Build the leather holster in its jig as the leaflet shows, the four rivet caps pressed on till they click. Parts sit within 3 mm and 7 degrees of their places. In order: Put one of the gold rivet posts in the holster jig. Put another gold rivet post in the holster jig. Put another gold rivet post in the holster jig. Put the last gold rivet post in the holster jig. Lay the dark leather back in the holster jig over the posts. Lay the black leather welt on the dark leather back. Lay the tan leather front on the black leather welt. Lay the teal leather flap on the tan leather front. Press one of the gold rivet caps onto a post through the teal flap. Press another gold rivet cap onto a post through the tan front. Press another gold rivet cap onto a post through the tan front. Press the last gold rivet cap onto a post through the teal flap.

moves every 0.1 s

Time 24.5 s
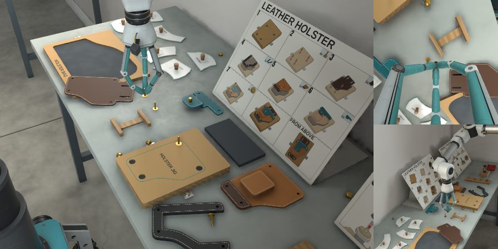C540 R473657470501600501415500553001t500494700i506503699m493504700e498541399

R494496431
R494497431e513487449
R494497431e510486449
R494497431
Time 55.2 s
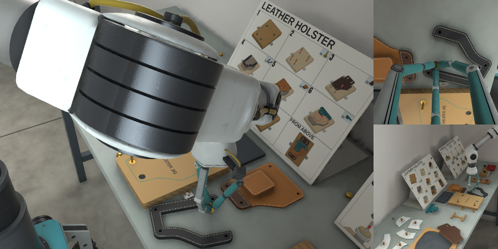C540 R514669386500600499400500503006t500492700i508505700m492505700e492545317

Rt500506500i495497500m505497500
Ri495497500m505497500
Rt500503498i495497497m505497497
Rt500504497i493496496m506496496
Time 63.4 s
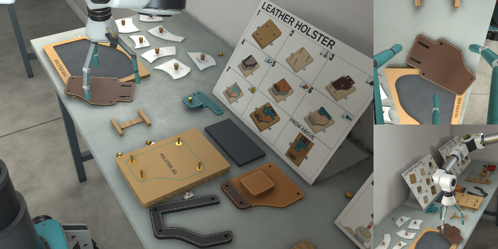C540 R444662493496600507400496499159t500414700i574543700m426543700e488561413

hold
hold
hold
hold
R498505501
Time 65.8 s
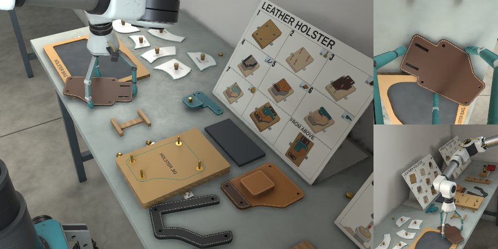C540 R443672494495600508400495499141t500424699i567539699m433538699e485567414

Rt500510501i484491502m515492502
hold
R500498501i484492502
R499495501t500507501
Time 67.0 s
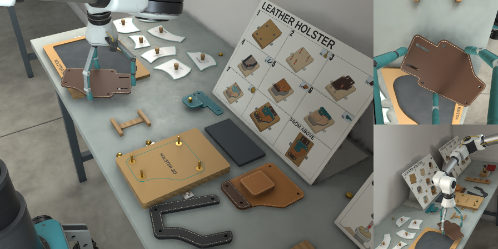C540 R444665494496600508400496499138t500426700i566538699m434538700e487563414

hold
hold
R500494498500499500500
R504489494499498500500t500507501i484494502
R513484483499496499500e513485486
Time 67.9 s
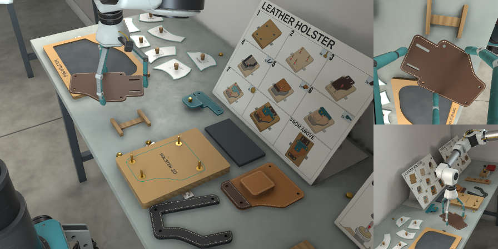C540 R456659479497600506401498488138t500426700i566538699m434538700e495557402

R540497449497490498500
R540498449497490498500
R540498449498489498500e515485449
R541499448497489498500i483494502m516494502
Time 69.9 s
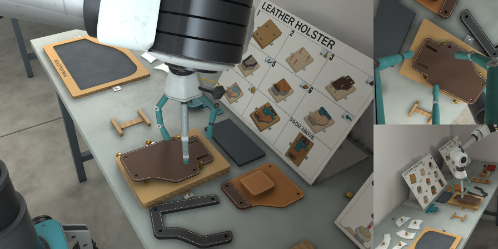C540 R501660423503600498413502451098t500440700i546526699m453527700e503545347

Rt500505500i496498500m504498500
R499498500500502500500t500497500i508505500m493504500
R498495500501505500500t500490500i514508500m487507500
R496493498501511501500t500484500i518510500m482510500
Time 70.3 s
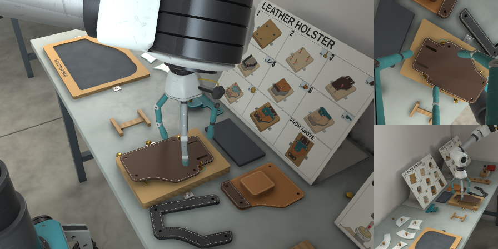C540 R501660423503600498411502454115t500436700i555532700m445532700e503545346

R491491494502519502500t500483500i516509500m484509500
R486492489503528503500t500483500i515509500m485509500
R481493485503535504500t500487500i512507500m489507500
R478495484503539505500m493504499
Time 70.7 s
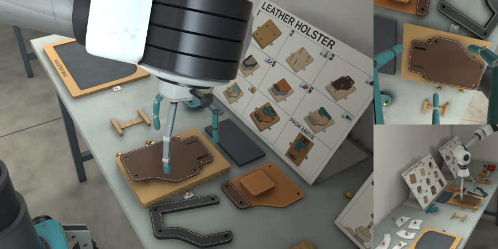C540 R496657419499600501401499486157t500415700i573542700m427542700e501545340

R476497483502540505500e492501472
R477498484502539505500
R480498485501536505500
R483498487501530505500
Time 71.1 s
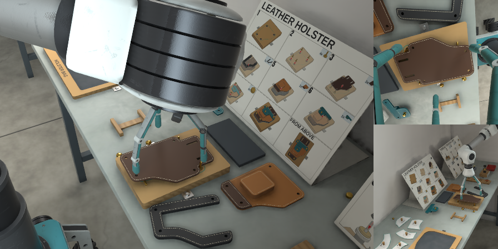C540 R489657414495600505405494530160t500414700i575543700m425543699e499546332

R487498490501523504500
R490499493500516503500
R492499496500510502500
R495499498
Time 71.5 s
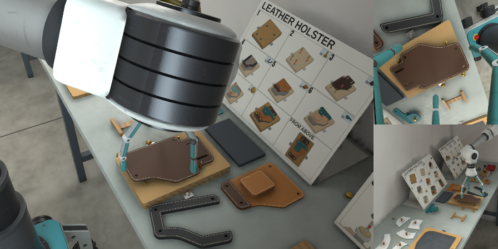C540 R486657411492599506413490548160t500414700i575543700m425543699e497547327

R497499499500502501500
R498499500500501500500
hold
hold
hold
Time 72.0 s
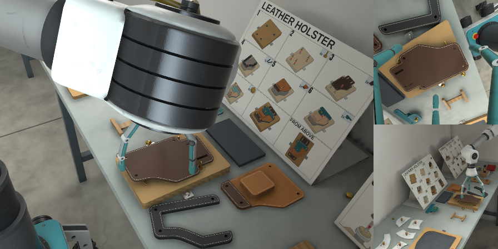C540 R486657411492599506413490549160t500414700i575543700m425543699e496547326

R501499502500496500500
R505499503501492500500
R511499506502483499500
R516500507503475499500
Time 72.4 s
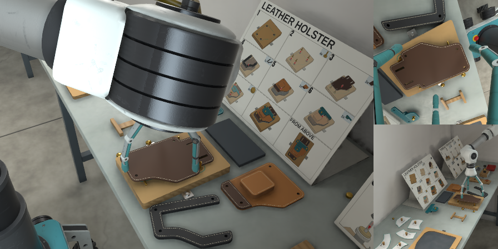C540 R487657412492599507410490541160t500414700i575543700m425543699e497547327

R520501510504467498500e502499504
R523502511505463498500e503499508
R523503511505463498500
R520504510505465498500
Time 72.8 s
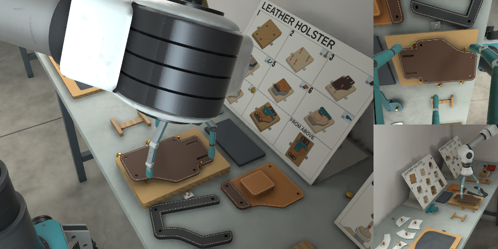C540 R495658415490599508401490502160t500414700i575543700m425543699e498547330

R514505507504472498500
R509506505503479498500
R504505503502486498500
R501504502502492499500
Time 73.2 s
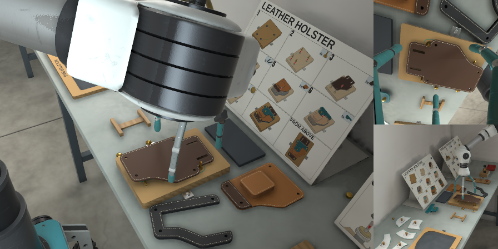C540 R499660417489599509404492473160t500414700i575543700m425543699e498548332

R499502501501496499500
hold
R498499500
hold
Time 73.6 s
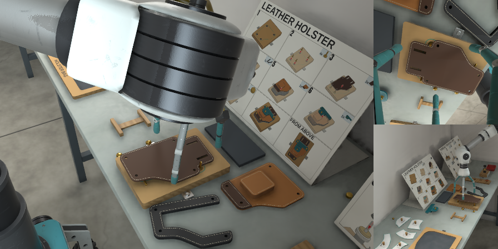C540 R499661418490599510405493470160t500414700i575543700m425543699e498548332

hold
hold
R498503501
R498507501500499500500
R497511501
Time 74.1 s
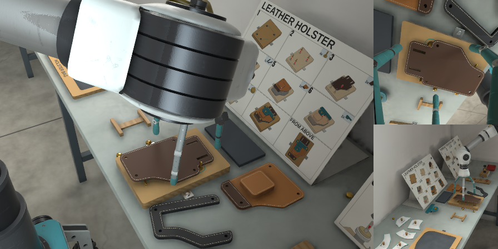C540 R499662418490599509405493469160t500414700i575543700m425543699e498549332

R497512501
R497511501
R498509501
R498506501
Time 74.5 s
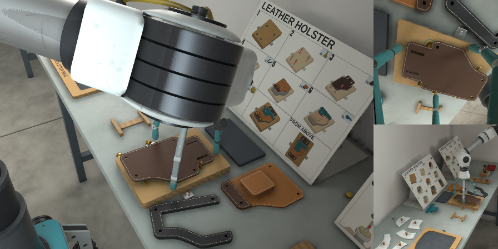C540 R498666418490599509405493469160t500414700i575543700m425543699e498551334

R498504501
hold
hold
Ri499499500
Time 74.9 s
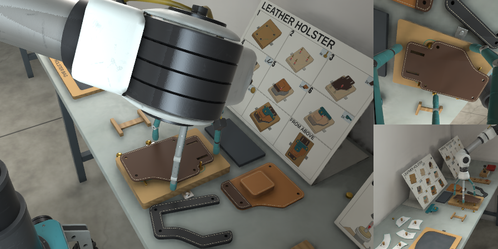C540 R498666418490599509405493469160t500414700i575543699m425543699e499551334

Rt500502500i497499500m503498500
Rt500504500i495498500m505497500
R499501500501500501500t500505500i494497500
Rt500506500i494496501m504498500
Rt500506500i493496501m504497500
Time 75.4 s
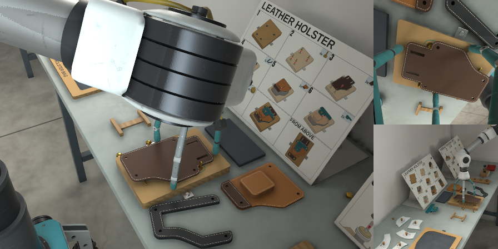C540 R499667418490599509405493469152t500417699i572542698m431540699e499552334

Rt500506500i493495501m504497500
Rt500507500m505497500
Rt500507501i493495501m501500500
Rt500502501i493496501
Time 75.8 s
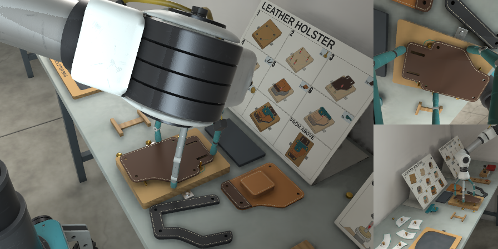C540 R498667418489599509405493469143t500423699i569540698m434538699e499552334

Ri493496501
Rt500504501i496497502m504498501
Rt500509501i491494502m510494501
Rt500514501i485491503m516491502
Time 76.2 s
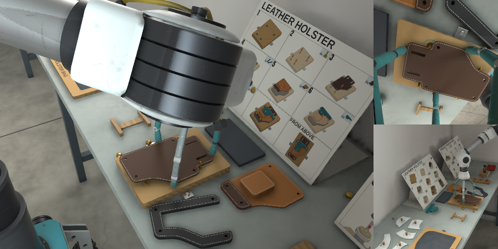C540 R499667418490599509405493469140t500424700i567539699m435538699e499552334

Ri484490502
Rt500511501
R498499500
R498497500
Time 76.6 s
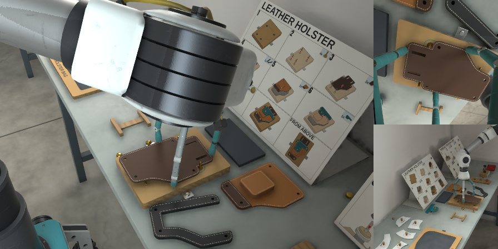C540 R499667418489599509405493469138t500426699i567539699m435537700e499552334

R497492500
R497488500
R497484500
R498484500t500511500i492496500m514491500
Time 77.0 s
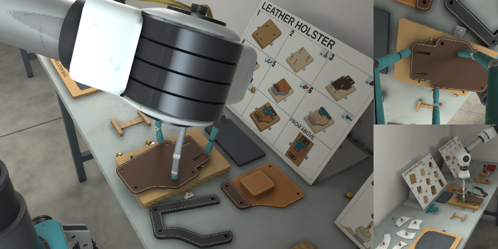C540 R498664418489599509405493469112t500435700i552530701m447531701e498550333

R498486500t500511499i491495499m510493499e500491496
R498489501t500511499i490494499m509494499e500493497
R498493501t500500499i501500499m499500499
Rt500502500i499500499m502499499
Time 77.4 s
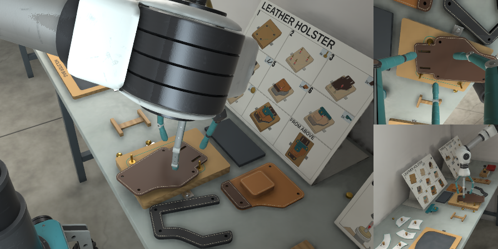C540 R498660418489599510405493469089t500446699i543525700m457524700e498548332

Rt500505501i496498500m504498500
Rt500506500i495498500m504498500
Rt500505500i496497500m504498500
Rt500505500i496497500m504498500
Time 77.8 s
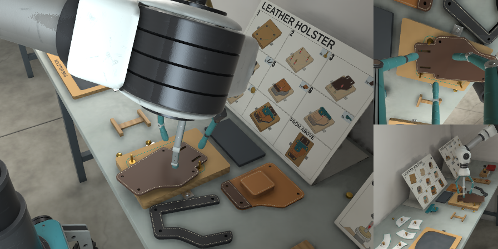C540 R498660418489599510405493469082t500451699i541524699m460523700e498548332

Rt500497500i504502500m495503500
R498496499499502500500t500490500i510506500m489507500
R497494498498505500500t500484500i515509500m484509500
R493492494496510499500t500483500i516509500m484509500
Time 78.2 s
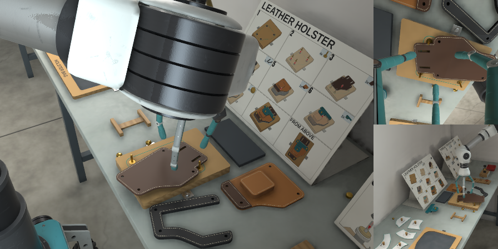C540 R498659418489599509405492471101t500443700i549528700m451529700e498547332

R489491490495514499500t500483500i515509500m485509500
R484492486494517499500t500483500i515509500m485509500
R481495484493519499500t500483500i515509500m485509500
R479498483492520499500
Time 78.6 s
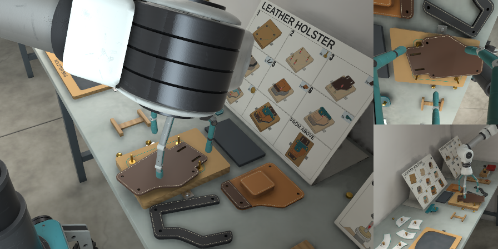C540 R494657413492600505401492489147t500420700i569540700m431540700e498546330

R479499483492521498500
R480500484493520498500
R482501486494517498500
R486503489495514499500
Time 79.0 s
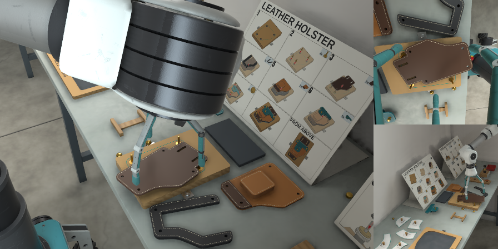C540 R487657407494600498401494513159t500414700i574543700m426543700e498546329

R489503493496510499500e501499503
R493504496497507499500e501499502
hold
R498501499
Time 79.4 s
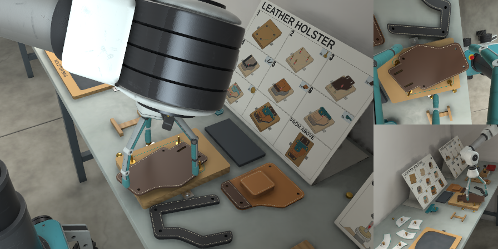C540 R485659405495600495403496523159t500414700i574543700m426543700e498546330

hold
hold
hold
R498504501
R498510501499501500500
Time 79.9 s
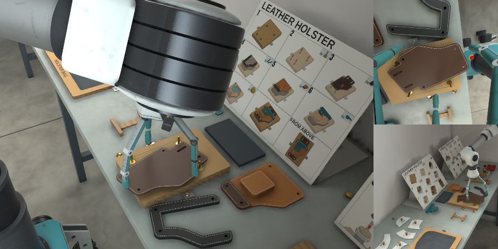C540 R485659405495600495403496524159t500414700i574543700m426543700e498546331

R497516501
R497517500
R498515500
R498512499
